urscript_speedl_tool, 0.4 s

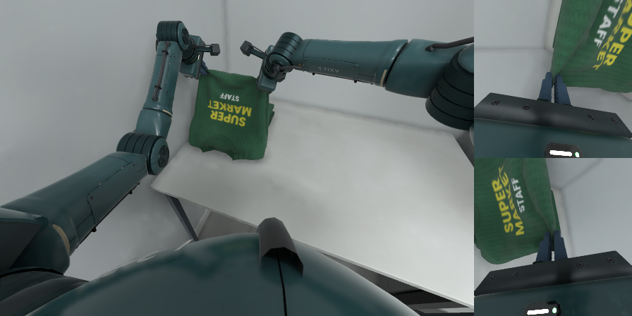R 78 269 592, -15 64 76, 24 -72 65, 7. L -121 266 667, 18 68 72, -24 73 -63, 7. Base. Head 10 48. Camera 1353, 0 74 67, 100 0 0

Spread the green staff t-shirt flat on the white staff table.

speedl(in_tool([-0.043, -0.002, 0.098, 0.03, 0.00, 0.01]), a=5) # right
rq_move(242) # right
speedl(in_tool([0.006, 0.005, 0.106, -0.03, 0.01, 0.00]), a=5) # left
rq_move(240) # left
set_base([0.000, 0.000, 0.000])
set_head([0.00, 0.00])
